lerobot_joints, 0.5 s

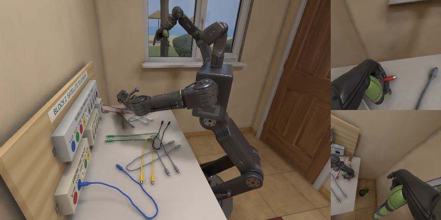R joints 144 53 -95 93 -79 98 -140, 431 -274 456, 0 0 -100, 100 0 0, 72, tips 15 -12 123, 15 105 124, 6 44 75, -10 40 66, -21 39 60. L joints 71 7 -84 50 110 -48 -11, 557 -94 -4, -37 -34 -87, -68 73 0, 1, tips 18 -35 105, 19 -58 107, 6 -44 73, -10 -40 65, -21 -39 59. Torso joints 373. Base. Camera -17 920 574, 29 -85 -45, -94 -33 3
{"right_j1.pos": 143.8, "right_j2.pos": 52.7, "right_j3.pos": -95.0, "right_j4.pos": 92.7, "right_j5.pos": -79.4, "right_j6.pos": 97.8, "right_j7.pos": -139.6, "right_grip.pos": 75, "right_thumb_x.pos": 15.1, "right_thumb_y.pos": -12.3, "right_thumb_z.pos": 123.0, "right_index_x.pos": 15.2, "right_index_y.pos": 105.4, "right_index_z.pos": 123.7, "right_middle_x.pos": 6.0, "right_middle_y.pos": 43.5, "right_middle_z.pos": 74.7, "right_ring_x.pos": -10.0, "right_ring_y.pos": 39.7, "right_ring_z.pos": 66.3, "right_little_x.pos": -21.2, "right_little_y.pos": 38.8, "right_little_z.pos": 59.7, "left_j1.pos": 71.3, "left_j2.pos": 7.3, "left_j3.pos": -83.8, "left_j4.pos": 49.6, "left_j5.pos": 110.3, "left_j6.pos": -47.9, "left_j7.pos": -11.4, "left_grip.pos": 1, "left_thumb_x.pos": 18.0, "left_thumb_y.pos": -34.9, "left_thumb_z.pos": 105.4, "left_index_x.pos": 18.8, "left_index_y.pos": -58.1, "left_index_z.pos": 107.0, "left_middle_x.pos": 6.0, "left_middle_y.pos": -43.8, "left_middle_z.pos": 73.2, "left_ring_x.pos": -9.7, "left_ring_y.pos": -39.9, "left_ring_z.pos": 65.4, "left_little_x.pos": -21.5, "left_little_y.pos": -38.7, "left_little_z.pos": 59.1, "t1.pos": 372.5, "forward.pos": 0.0, "left.pos": 0.0, "turn_left.pos": 0.0}

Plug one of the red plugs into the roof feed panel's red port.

{"right_j1.pos": 143.7, "right_j2.pos": 52.7, "right_j3.pos": -95.0, "right_j4.pos": 92.7, "right_j5.pos": -79.4, "right_j6.pos": 97.8, "right_j7.pos": -139.6, "right_grip.pos": 75, "right_thumb_x.pos": 14.9, "right_thumb_y.pos": -12.0, "right_thumb_z.pos": 123.1, "right_index_x.pos": 15.0, "right_index_y.pos": 105.6, "right_index_z.pos": 124.2, "right_middle_x.pos": 5.9, "right_middle_y.pos": 43.5, "right_middle_z.pos": 74.6, "right_ring_x.pos": -10.0, "right_ring_y.pos": 40.4, "right_ring_z.pos": 65.9, "right_little_x.pos": -20.5, "right_little_y.pos": 38.6, "right_little_z.pos": 60.0, "left_j1.pos": 71.2, "left_j2.pos": 7.2, "left_j3.pos": -83.8, "left_j4.pos": 49.5, "left_j5.pos": 110.3, "left_j6.pos": -48.0, "left_j7.pos": -11.4, "left_grip.pos": 0, "left_thumb_x.pos": 20.1, "left_thumb_y.pos": -52.0, "left_thumb_z.pos": 95.5, "left_index_x.pos": 21.8, "left_index_y.pos": -41.1, "left_index_z.pos": 97.0, "left_middle_x.pos": 6.1, "left_middle_y.pos": -43.8, "left_middle_z.pos": 66.5, "left_ring_x.pos": -9.6, "left_ring_y.pos": -39.7, "left_ring_z.pos": 58.9, "left_little_x.pos": -19.8, "left_little_y.pos": -39.8, "left_little_z.pos": 53.6, "t1.pos": 372.5, "forward.pos": 0.0, "left.pos": 0.1, "turn_left.pos": 0.0}
